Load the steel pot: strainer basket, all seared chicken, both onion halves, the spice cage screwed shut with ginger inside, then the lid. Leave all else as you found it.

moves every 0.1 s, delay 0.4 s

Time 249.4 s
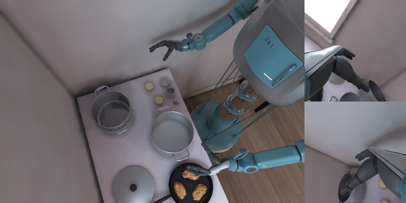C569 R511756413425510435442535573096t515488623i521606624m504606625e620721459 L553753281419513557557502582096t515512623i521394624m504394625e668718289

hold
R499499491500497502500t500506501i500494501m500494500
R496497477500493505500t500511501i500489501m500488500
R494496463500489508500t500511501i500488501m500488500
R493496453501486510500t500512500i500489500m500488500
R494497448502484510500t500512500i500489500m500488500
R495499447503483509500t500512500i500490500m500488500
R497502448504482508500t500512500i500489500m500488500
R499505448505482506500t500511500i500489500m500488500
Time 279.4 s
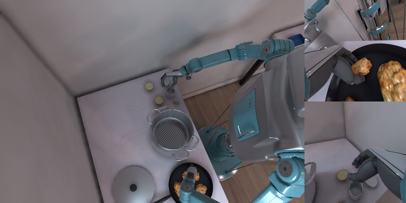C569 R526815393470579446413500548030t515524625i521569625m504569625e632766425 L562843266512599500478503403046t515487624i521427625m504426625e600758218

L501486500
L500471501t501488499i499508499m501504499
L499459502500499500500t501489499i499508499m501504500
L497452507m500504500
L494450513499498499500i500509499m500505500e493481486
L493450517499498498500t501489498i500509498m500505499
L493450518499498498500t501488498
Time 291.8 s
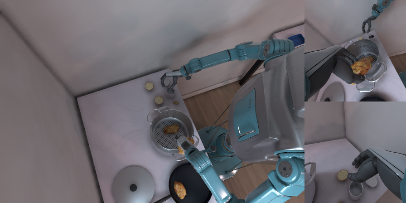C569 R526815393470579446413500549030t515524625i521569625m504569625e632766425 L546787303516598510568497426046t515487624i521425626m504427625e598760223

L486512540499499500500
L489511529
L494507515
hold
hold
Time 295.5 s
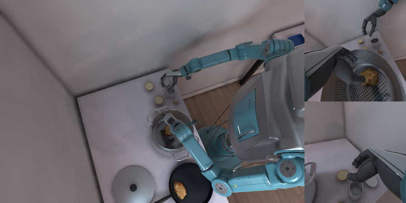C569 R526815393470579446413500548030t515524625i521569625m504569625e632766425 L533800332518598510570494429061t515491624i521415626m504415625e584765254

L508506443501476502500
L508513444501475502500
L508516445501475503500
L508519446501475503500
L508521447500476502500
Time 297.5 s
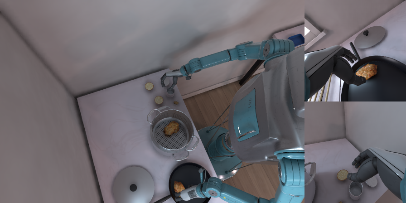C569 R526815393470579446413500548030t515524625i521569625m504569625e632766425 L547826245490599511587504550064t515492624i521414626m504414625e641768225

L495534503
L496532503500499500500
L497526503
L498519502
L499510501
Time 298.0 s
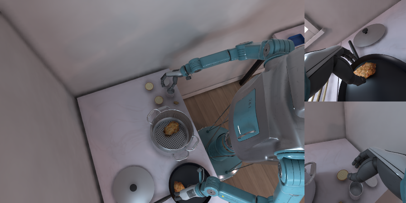C569 R526815393470579446413500548030t515524625i521569625m504569625e632766425 L546830246491599510586503551064t515492624i521414626m504414625e639770228

hold
Lm500497501
Lt500496500i500502500m500502501
Lt500491500i500508500m500507500
Lt500487500i500511500m500512500
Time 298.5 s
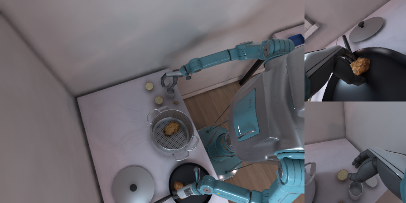C569 R526815393470579446413500548030t515524625i521569625m504569625e632766425 L545843247490599510586503552062t515493624i521414626m504417625e637773234

Lt500488500i500512500m500507500
Lt500490500i500505500m500505500
Lt500501500m500503500
Lt501496499i500505499m500503499
Lt501491499i499507499m500504499
Lt501487499i499509499m500505499
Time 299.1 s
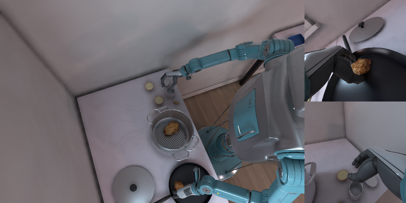C569 R526815393470579446413500548030t515524625i521569625m504569625e632766425 L544843247490599510586503552049t515487625i521423626m504423626e636773234

hold
hold
Lt501488499i500508498m500505499
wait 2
L501490500e501497494
L500476500e503494489
L498461504501500501500e503493487
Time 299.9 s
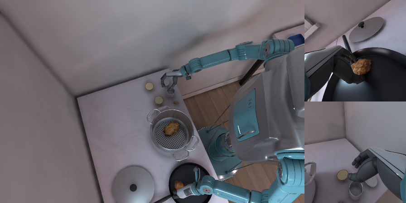C569 R526815393470579446413500548030t515524625i521569625m504569625e632766425 L544843247490599510586503552047t515487624i521426626m504425625e636773234

L497454510503501501500
L496453519505503502500
L494454527507505503500
L492456532508506503500
L491458534508506502500
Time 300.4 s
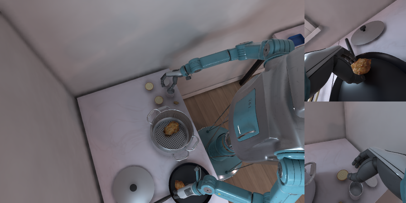C569 R526815393470579446413500548030t515524625i521569625m504569625e632766425 L544834247490599511585503552046t515487624i521426625m504425625e637771230

L491460536507505501500
L490462539507505500500e475506510
L489465541506506499500
L488468543505507498500
L488471545505507498500
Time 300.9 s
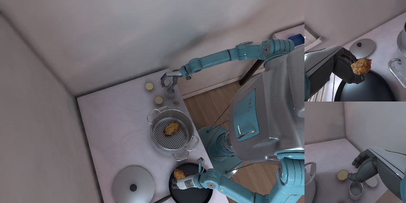C569 R526815393470579446413500548030t515524625i521569625m504569625e632766425 L540810262487596523589502545046t515487624i521426625m504426625e634770229

L487473547504506497500
L487477548504506497500
L486481549505506498500
L486487551505506499500e469495526
L487494552506505500500e467490514
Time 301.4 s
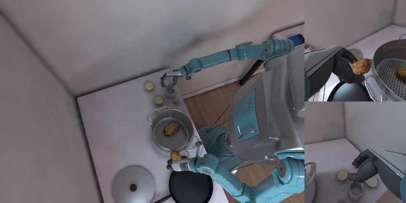C569 R526815393470579446413500549030t515524625i521569625m504569625e632766425 L534792284491594534594496535046t515487624i521426625m504426625e618774238

L487503552506504502500e473490510
L488511549507502503500e479491509
L491514540506501503500e482492504
L493513528505501503500e485493499
L496508514e492495498
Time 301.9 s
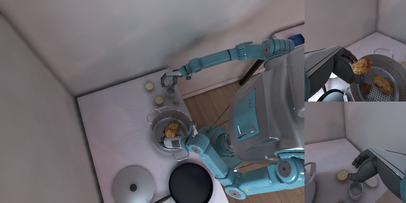C569 R526815393470579446413500549030t515524625i521569625m504569625e632766425 L526784311498591542597491524046t515487624i521426625m504426625e599772252

Le498498498
hold
L500500500
hold
L500508500
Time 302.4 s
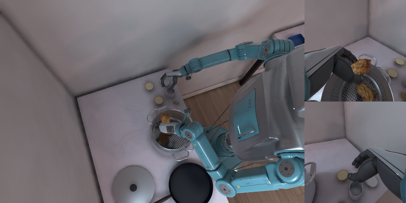C569 R526815393470579446413500549030t515524625i521569625m504569625e632766425 L521789329495587549598493521046t515487624i521426625m504426625e590768254

L501521500501500501500
L502535500
L501545500
L500549500e511506501
L500549500e509504503
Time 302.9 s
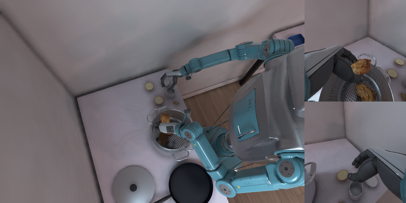C569 R526815393470579446413500548030t515524625i521569625m504569625e632766425 L521792329495587550598494521046t515487624i521426625m504426625e590768254

L500542500e507503505
L501533500e505503506
L501524500e503502505
L500519500
L499514500t500489499i500506499m500503499
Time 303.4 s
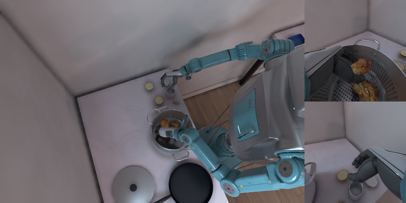C569 R526815393470579446413500548030t515524625i521569625m504569625e632766425 L521813329495586550598494521046t515487624i521426625m504426625e596771254

Lt500495500i500499500m500498500
L500502499t499505500i500492500m500492500
Lt499507500i500491500m500491500
Lt498508500i500492500m500493500
Lt498507500i500496500
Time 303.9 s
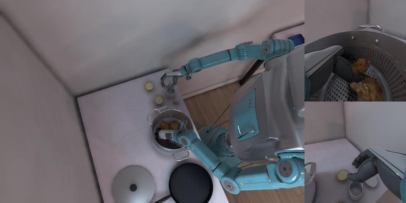C569 R526815393470579446413500548030t515524625i521569625m504569625e632765425 L521826330495586551598494521041t516483624i521427625m504427625e598772257

Li500499500
Lt497504500
hold
Lt497503500
Lt497502500
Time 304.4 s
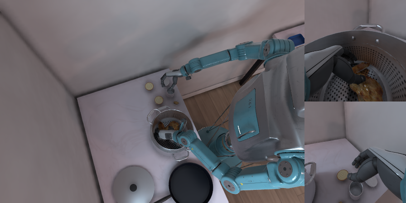C569 R526815393470579446413500548030t515524625i521569625m504569625e632766425 L521826329495586551598494521058t516489624i521416625m504416625e598772257

hold
Lt497501500
R499502499t500498499i500503500m500503500 L501498500
R493513497502501499500t500492499i500508500m500509500 L501485500t497501500
R487524494504502497500t500487500i500513500m500514500 L500469499
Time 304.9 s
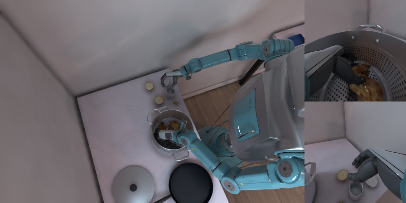C569 R526815393470579446413500548030t515524625i521569625m504569625e632766425 L521826329495586551598494521060t516491624i521416625m504416625e598772257

R485527493505503497500t500484500i500516500m500516500 L499454499t501499500
R487524493505502498500t500487500i500513500m500513500 L499446499500499500500t502498500e490495491
R492515496503501499500 L500443495e488493491
R497505499t500496500 L500448487500497500500e490493489
L498461470500494500500e497495481
L496476454501491499500e504497471
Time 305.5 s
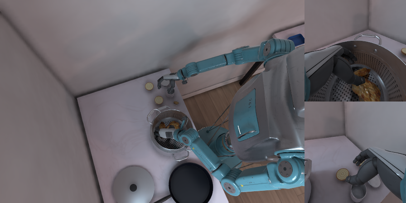C569 R522823391472582451414501551056t515512624i521583625m504583625e627769418 L521815329494586550598494521061t513492624i521416625m504416625e597772255

L495484446504492496500e507495463
L494485444507495494500e506490459
L493485443508497492500
L493487444509498492500
L493497445508498495500
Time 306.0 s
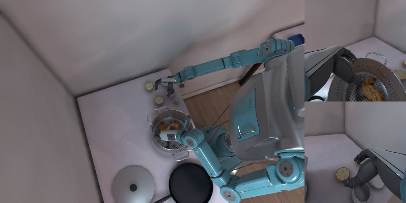C569 R520827390472584453414500551072t515503624i521590625m504590625e624770415 L521791317490586550595494529059t515490624i521416625m504416625e595769246

L494511447506499498500
L495529456502499503500
L497543467499498508500
L499551476497498511500
L499552480496499512500
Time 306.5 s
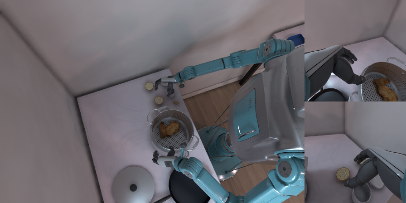C569 R520827390472584453414500551072t515503624i521590625m504590625e624771415 L518785288496579562592479533059t515490624i521416625m504416625e600763224

L499545485496499511500
L500534489497499508500
L500518494498499505500
hold
hold
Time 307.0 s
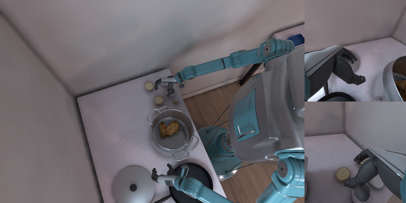C569 R520827390472584453414500551072t515503624i521590625m504590625e624771415 L517806271484578561593492535059t515490624i521416625m504416625e614764219

hold
hold
R496512493
R492524487
R490529484501500499500
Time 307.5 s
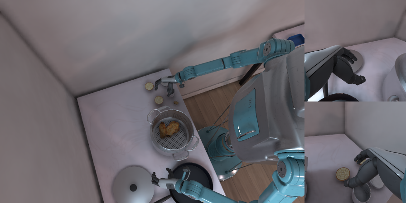C569 R520827390472584453414500551072t515503624i521590625m504590625e624771415 L517816268477578558593500536059t515490624i521416625m504416625e617766222

R490528485t500504500i500497500m500497500
R492522487t500509500i500491500m500492500
R494516491t500513500i500488500m500488500
R497509496t500511500i500489500m500488500
Rt500503500i500498500m500499500
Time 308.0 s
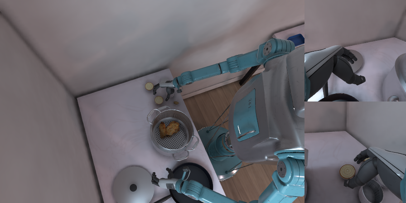C569 R517835386472584453414500551072t515503624i521590625m504590625e620772409 L517816268477578558593500536059t515490624i521416625m504416625e617766222

Rt501508499i500495499m500500499
Rm500500499
Ri500494500m500498500
Rt500507499m500498500
hold
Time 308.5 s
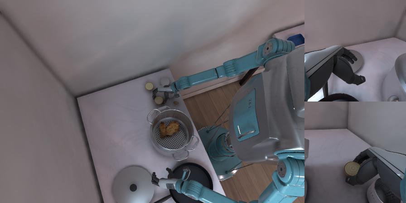C569 R515842382472584454414500551051t515513624i521580625m504579625e615773402 L517815268477578558593500536059t515490624i521416625m504416625e617766222

R500494500t500508500i500493500m500498500
R500483500i500493499
R500469497499500501500
R500457492498499502500t501509499m500497500
R500451485498497503500e510498512
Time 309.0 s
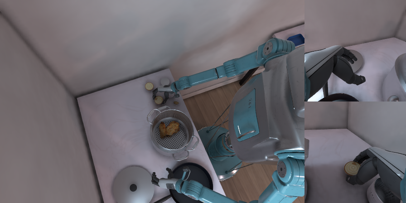C569 R515842382473584454414500551048t515516624i521580626m504579625e615773402 L517815268477578558593500536059t515490624i521416625m504416625e617766222

R499449481497496503500e506497511
R500450479496496503500i499493499e503497508
R500450479496496504500e501498506
R500452475497496503500e496498503
R500454470497495502500e491499498
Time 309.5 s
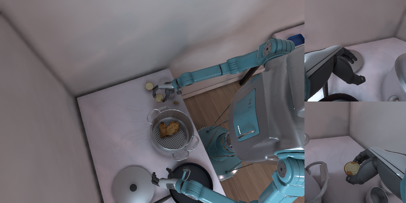C569 R515825378471583452413499550047t515516625i521579625m504578625e620773407 L517815268477578558593500536059t515490624i521416625m504416625e617766222

R500460464498495499500e485500490
R502470457500495495500e479501483
R503479451501495492500
R503488447501495490500
R503494445502496489500e467492477
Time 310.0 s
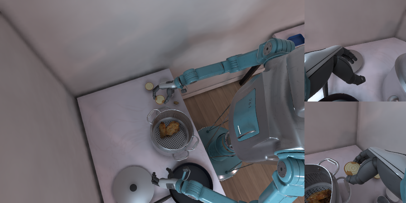C569 R515797364472578444410498543047t515516625i521578625m504578626e619772408 L517815268477578558593500536059t515490624i521416625m504416625e617766222

R504498444502497490500e462485485
R504501446501499491500e463484485
R504503446500501491500e472488472
R503503452500502493500e482493465
R503503461500503496500e491496467
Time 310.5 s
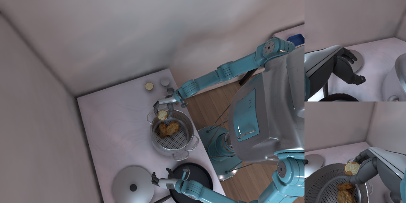C569 R519789337489583445407511536047t515516625i521578625m504578626e606771396 L517815268477578558593500536059t515490624i521416625m504416625e617766222

R502503475
R500501489499501499500
R500500498
hold
hold
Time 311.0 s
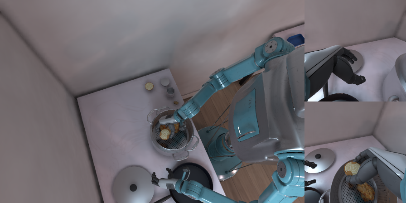C569 R521791312497584446410522539047t515516625i521578625m504578626e594766382 L517816268477578558593500536059t515490624i521416625m504416625e617766222

R501516501
R501533502500500501500
R501547502
R500553500
R500556500e507504496
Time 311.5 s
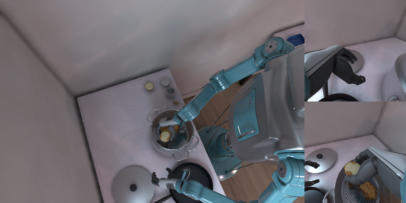C569 R521791311498584445411523539047t515516625i521578625m504578626e593765379 L517815268477578558593500536059t515490624i521416625m504416625e617766222

R500554500e504502495
R500544501e499499496
R501533500e495497498
R500524500e492495499
R500520500e492495499
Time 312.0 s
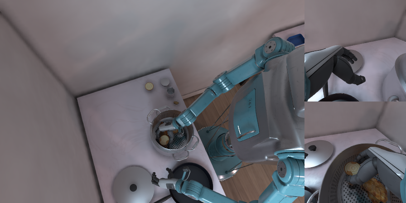C569 R522817311497584445410522539047t515516625i521578625m504578626e599769379 L517815268477578558593500536059t515490624i521416625m504416625e617766222

R500511500t500505499i500497500m500500499
Rt500498500i500502500m500504500
Rt500493500i500506500m500507500
Rt500493500i500506500m500507500
R500501500m500504500
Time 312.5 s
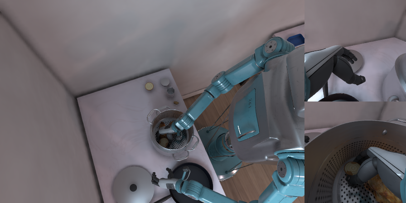C569 R522833311497584445410522539047t515516624i521578625m504578625e596767377 L517816268477578558593500536059t515490624i521416625m504416625e617766222

Rt500498500m500502500
Rm500502500
hold
hold
R500486500m499503501
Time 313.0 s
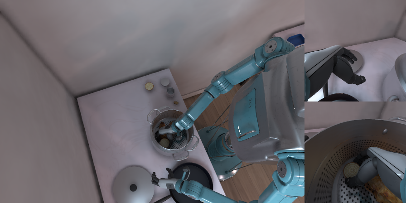C569 R522833311497584445410522539061t515508624i521585625m504584625e596767377 L517815268477578558593500536059t515490624i521416625m504416625e617766222

R500469500
R499455500m500501500
R500449500m500499500e493496515
R500446500
R500447501m500499500
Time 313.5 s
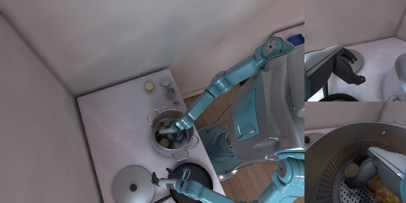C569 R522829311497584445411522539063t515508624i521585625m504586625e596767378 L517816268477578558593500536059t515490624i521416625m504416625e617766222

R500449509500502500500
R501454519501505501500t500497500i500503500m500503500
R502467534501510502500t500495500i500505500m500505500e501498522
R503481546501513503500
R502489552502512503500
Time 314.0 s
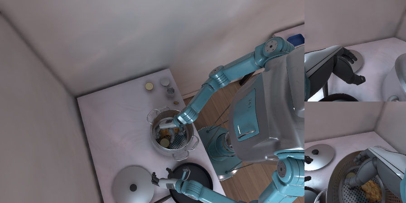C569 R522802312496584445411522539063t515508624i521585625m504586626e593765384 L517815268477578558593500536059t515490624i521416625m504416625e617766222

R499491553501509502500
R495491552500506502500e511496535
R492491552500503502500e510492538
R491491553500500502500e510489538
R490491553500499502500e511488537
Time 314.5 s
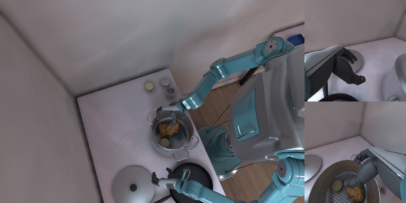C569 R522789333483584449418517555072t515503624i521590625m504590626e595765396 L517815268477578558593500536059t515490624i521416625m504416625e617766222

R490493552499499502500e512487534
R490496552499500502500e513486531
R490502553500502502500e515488527
R491509552501504502500e515491522
R493519548502507502500e516496515
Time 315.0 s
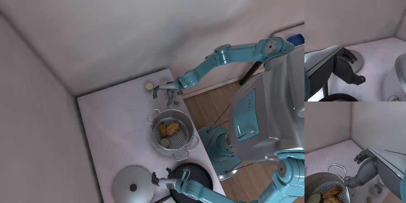C569 R516784361478583449420514558072t515503624i521590625m504590626e600761416 L517816268477578558593500536059t515490624i521416625m504416625e617766222

R494528544502509503500
R495536538503511503500
R497542532503512502500
R498546527503513502500
R499548524504514502500
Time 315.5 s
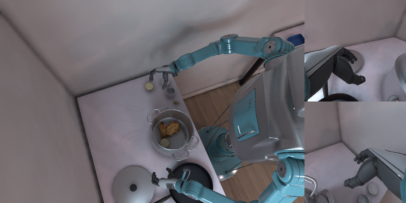C569 R511787385473583451422512562072t515503624i521590625m504590626e607756429 L517815268477578558593500536059t515490624i521416625m504416625e617766222

R500549522504514502500e502516479
R499547521504514502500
R499539518503511502500
R499529512502508501500
R500515506
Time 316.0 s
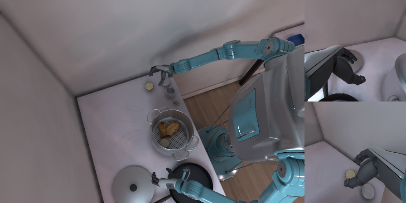C569 R508812404459584464439504579072t515503624i521590625m504591625e613762424 L517815268477578558593500536059t515490624i521416625m504416625e617766222

R500505502501502500500
hold
hold
hold
R493510496
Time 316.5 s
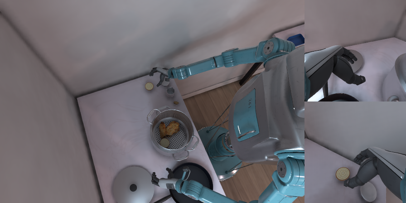C569 R508827411453584473451500587072t515503624i521590625m504591626e612767415 L517815268477578558593500536059t515490624i521416625m504416625e617766222

R485522493
R482528491500500501500
R483527491t500503500i500497500m500497500
R487522493t500508500i500491500m500492500
R491515495t500512500i500488500m500488500
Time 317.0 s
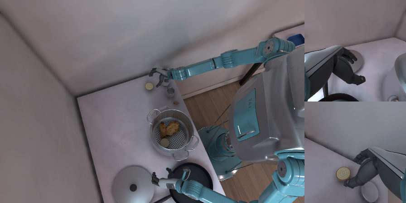C569 R506830410452584474452500587072t515503624i521590625m504591626e611767413 L517815268477578558593500536059t515490624i521416625m504416625e617766222

R496508497t500511500i500489500m500488500
R499503499t500502500i500499500m500499500
Rt501506499i500496499m500499499
Rt501508499i500494499m500498499
hold
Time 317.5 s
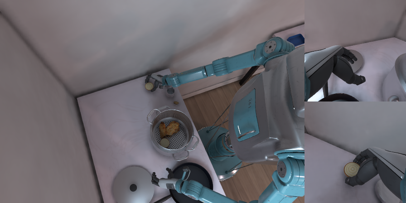C569 R499841406452583473451500587053t515512625i521580625m504581626e598766400 L517815268477578558593500536059t515490624i521416625m504416625e617766222

Rt500507500i500494500m500497500
R500500500t500507500
R500494500i499494500
R500483500t500508499i499493499m500497499
R501471496e517503519
